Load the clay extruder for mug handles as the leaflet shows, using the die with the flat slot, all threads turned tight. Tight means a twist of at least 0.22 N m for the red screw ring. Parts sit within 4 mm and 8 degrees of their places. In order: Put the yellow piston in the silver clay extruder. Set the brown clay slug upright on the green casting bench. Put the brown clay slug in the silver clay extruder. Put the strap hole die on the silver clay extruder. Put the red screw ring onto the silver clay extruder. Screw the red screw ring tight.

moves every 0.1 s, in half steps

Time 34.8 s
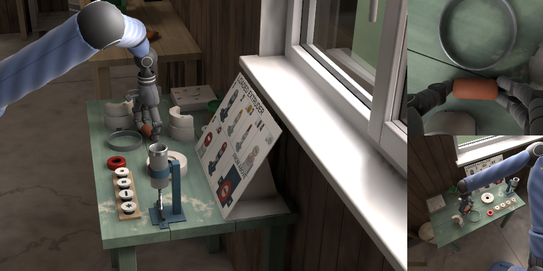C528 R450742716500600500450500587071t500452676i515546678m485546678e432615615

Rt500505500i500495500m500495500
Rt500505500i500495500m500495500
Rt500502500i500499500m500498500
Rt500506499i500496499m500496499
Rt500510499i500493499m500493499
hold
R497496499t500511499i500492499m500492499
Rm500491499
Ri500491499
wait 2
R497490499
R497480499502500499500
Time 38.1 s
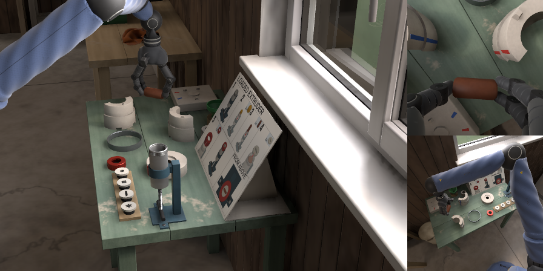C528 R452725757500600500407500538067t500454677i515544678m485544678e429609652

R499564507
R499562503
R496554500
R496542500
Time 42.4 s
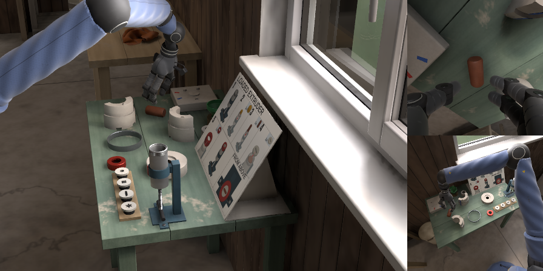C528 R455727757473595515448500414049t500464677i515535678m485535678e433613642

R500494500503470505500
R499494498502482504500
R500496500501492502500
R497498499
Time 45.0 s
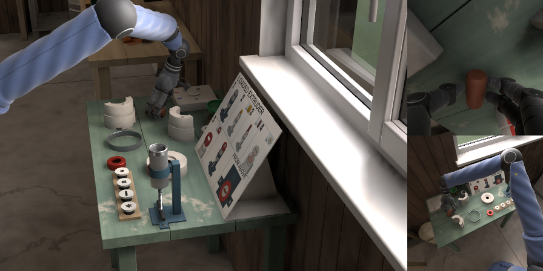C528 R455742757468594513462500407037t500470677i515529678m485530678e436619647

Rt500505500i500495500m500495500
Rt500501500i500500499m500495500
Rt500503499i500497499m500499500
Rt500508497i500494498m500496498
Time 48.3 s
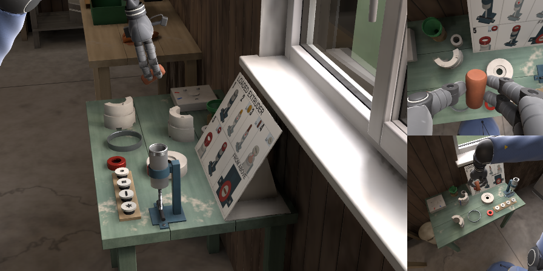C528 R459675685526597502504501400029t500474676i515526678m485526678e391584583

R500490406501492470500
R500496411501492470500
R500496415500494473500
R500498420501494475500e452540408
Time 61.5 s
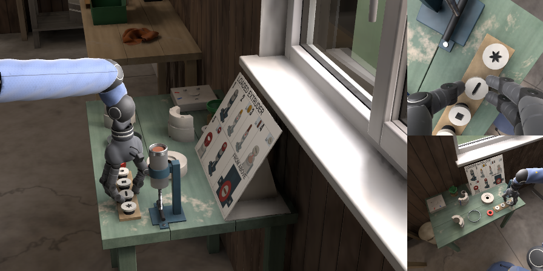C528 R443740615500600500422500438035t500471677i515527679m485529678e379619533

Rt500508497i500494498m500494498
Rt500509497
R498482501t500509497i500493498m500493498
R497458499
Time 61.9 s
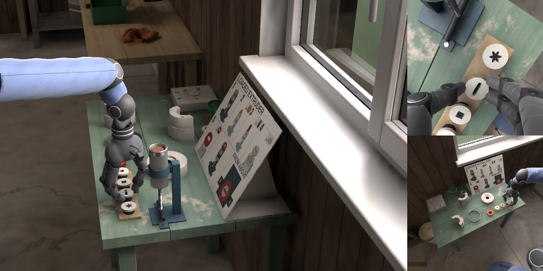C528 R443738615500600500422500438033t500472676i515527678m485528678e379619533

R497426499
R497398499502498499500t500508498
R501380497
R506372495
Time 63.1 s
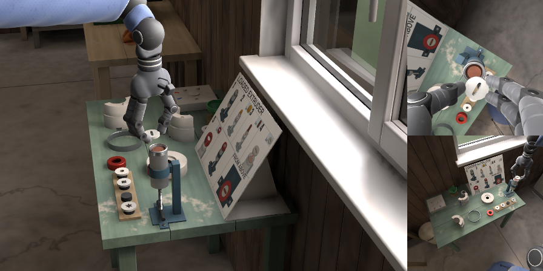C528 R466683599500600501423500436033t500472677i515527678m485528678e363587553

R524516481499500498500
hold
hold
hold
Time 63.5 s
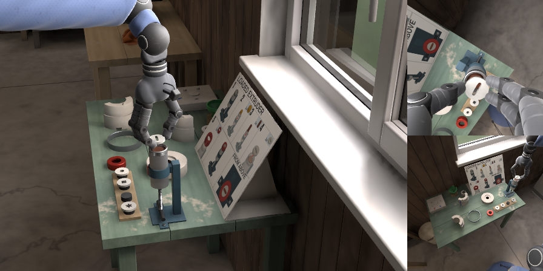C528 R468685597500600500423500436033t500472677i515527678m485528678e365588553

hold
R499502498
R500506500
R500508500
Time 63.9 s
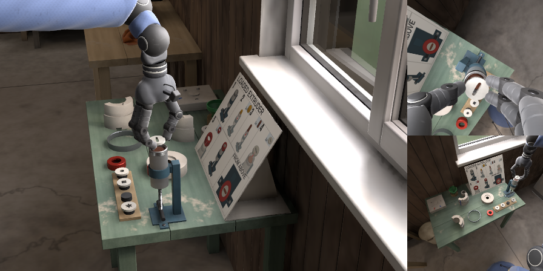C528 R469687597500600500423500436033t500472677i515527678m485528678e365589553

R498508501
R498508501
R498508501
R497508499
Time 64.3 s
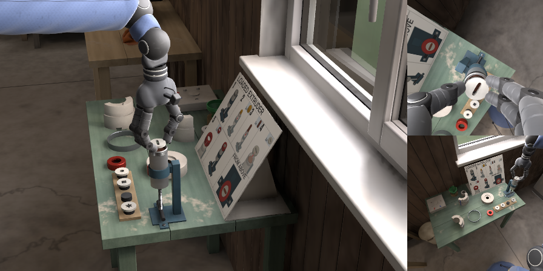C528 R469689597500600500423500436033t500472677i515527678m485528678e366590552

R497508499
R497508499
R498510501
R498496501
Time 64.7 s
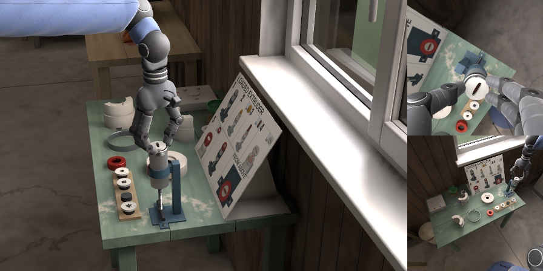C528 R469690597500600500423500436033t500472677i515527678m485528678e367591551

hold
hold
hold
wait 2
Rt500507498i500494498m500495499
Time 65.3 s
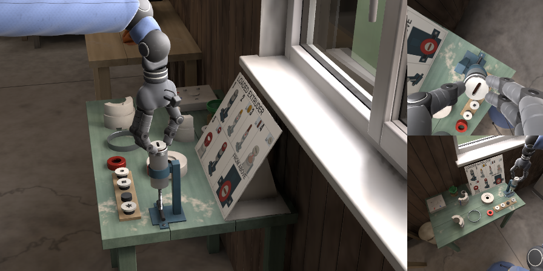C528 R469690597500600500423500436033t500472677i515527678m485528678e366590552

R496498502t500503499i500497499m500498499
Rt500499500i500501500m500501500
Rt500498500i500502500m500502500
Rt500497500i500503500m500503500
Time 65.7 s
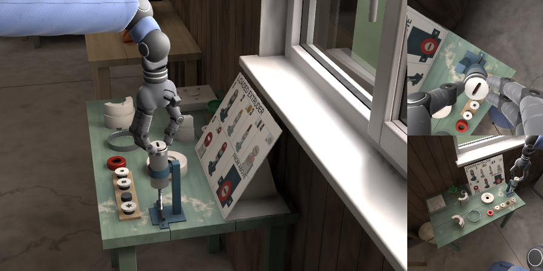C528 R469690597500600500423500436037t500470677i515529678m485530678e366590552

Rt500496500i500504500m500504500
Rt500495500i500505500m500505500
Rm500502500
hold
hold
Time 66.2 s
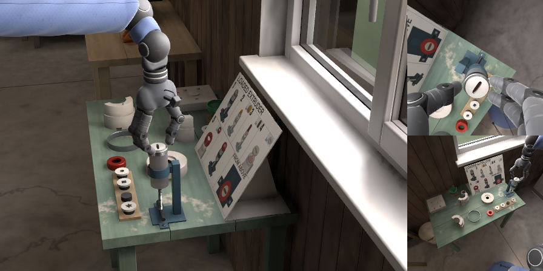C528 R469690598500600500423500436046t500465677i515534678m485534678e366590551

hold
hold
R493474508t500493500i500506500m500506500
R486456521t500488500i500511500m500511500
R466468553500498500500
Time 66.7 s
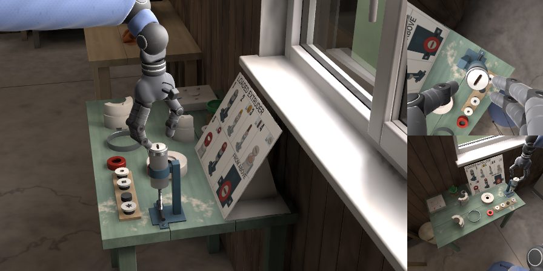C528 R468686599500600500423500436056t500460677i515539678m485538678e365588553

R446500585t500494500
R438530600
R436546604500498500500
R437554601501496502500
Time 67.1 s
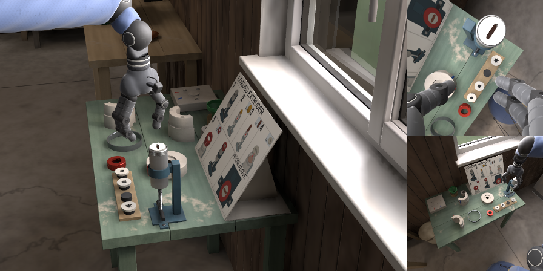C528 R456690619501600499424500435068t500454677i515545678m485544678e367590552

R437554601501496502500
R437556601
R437558601503496501500
R438564600
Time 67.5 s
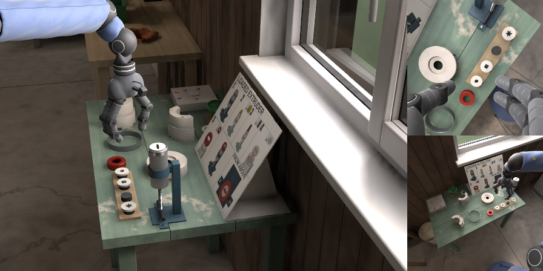C528 R442704642500600499426500433068t500454677i515545678m485545678e377595553

R439566598
R441574592503498501500
R446582585503496501500e580532538
R456588569e577536537
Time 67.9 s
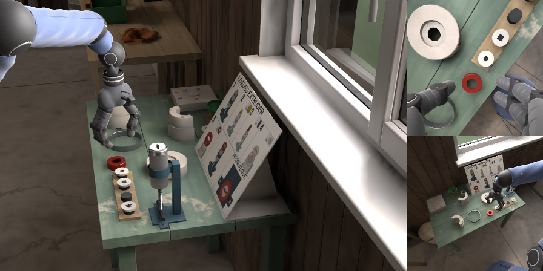C528 R431721661500600499427499432068t500454677i515545678m485545678e392599561

R469588549e572540531
R481576525
R491554509
R496528502
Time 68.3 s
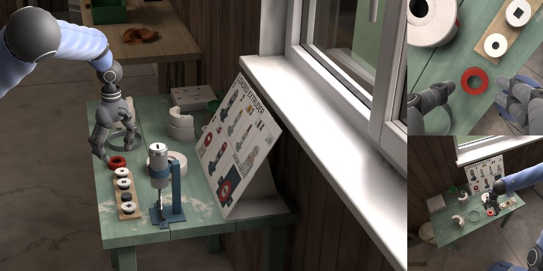C528 R428735666500600500427500432068t500454677i515545678m485545678e404606567

hold
hold
hold
R498512501t500501500i500499500m500499500
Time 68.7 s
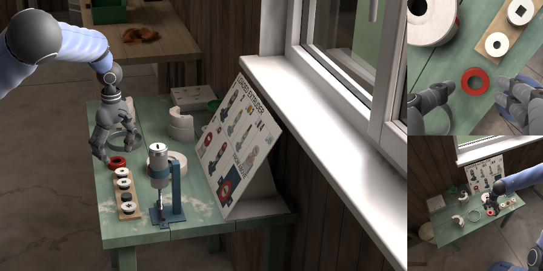C528 R428736666500600500427500432068t500454677i515545678m485545678e405607567

R501526502
R501532502
R500528500
R496516500
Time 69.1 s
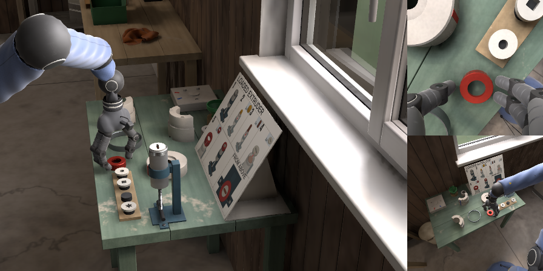C528 R429743666500600500427500432067t500454677i515544678m485544678e409610568

hold
hold
hold
Rt500505500i500495500m500495500
hold
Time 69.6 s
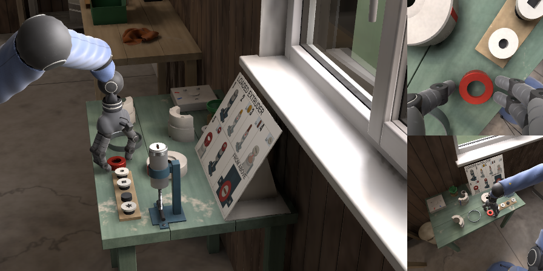C528 R429743666500600500427500432066t500455677i515543678m485543678e409610568

Rt500505500i500495500m500495500
Rt500505500i500495500m500495500
Rt500505500i500495500m500495500
Rt500506500i500495500m500495500
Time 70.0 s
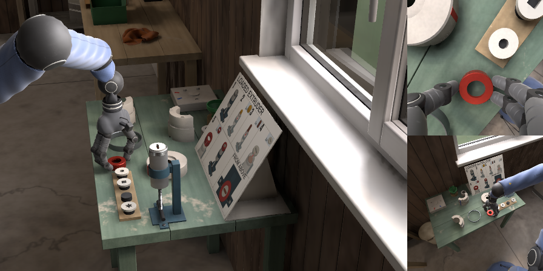C528 R429743666500600500427500432053t500462677i515537678m485537678e409610568

Rt500501500i500499500m500499500
Rt500505498i500497499m500497499
Rt500509498i500494499m500494499
Rt500513497i500491498m500491498
R499482498500498500500i500491498m500491498
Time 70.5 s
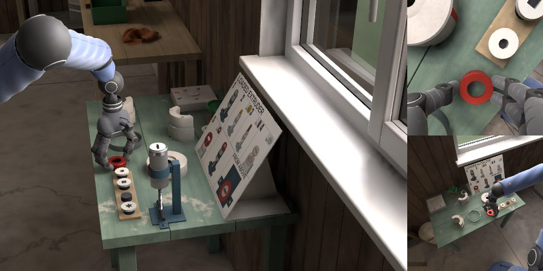C528 R429743666500600500427500432050t500464676i515536678m485536678e409610568

R501454497500496500500t500512497i500490498m500490498
R506422486500486500500
R518400464500474500500
R531392442500460500500i500490498e414458454
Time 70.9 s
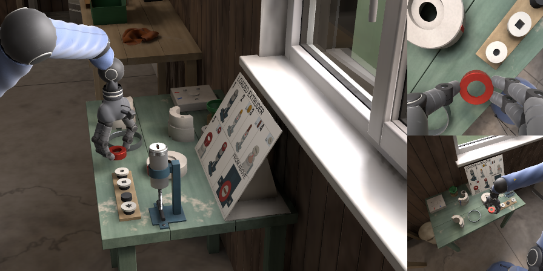C528 R431729662500600500435500424050t500464676i515536678m485536678e400605563

R541396426500450500500e408458454
R546406419499442498500
R549416415499440498500
R549422415497438499500
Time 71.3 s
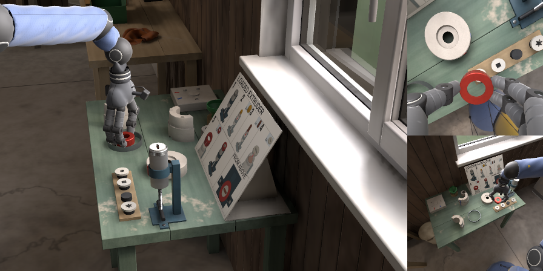C528 R439711648500600501464501407050t500464676i515536678m485536678e381596554

R549426415497438499500
R549428415497438499500
R551426410499438498500
R552424407499438498500
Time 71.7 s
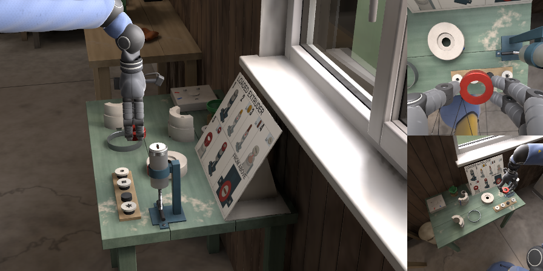C528 R451695628500600501514501401050t500464676i515536678m485536678e367589554

R554424406497442499500e475476513
R554426406497448499500e488480517
R555436405497460499500e491478527
R551446410496472497500e496476533
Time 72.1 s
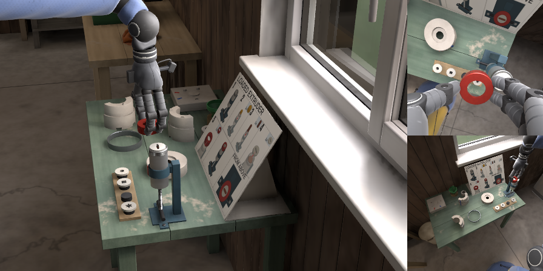C528 R463680607499600501548501412050t500464676i515536678m485536678e361583558

R538474434497484499500e509492518
R522506460
R509520482497500499500
hold
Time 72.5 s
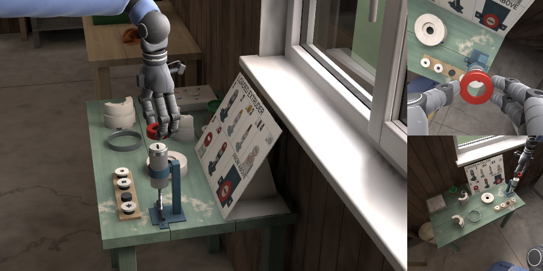C528 R468678598499600501554501416050t500464676i515536678m485536678e362583559

hold
hold
hold
R498502501
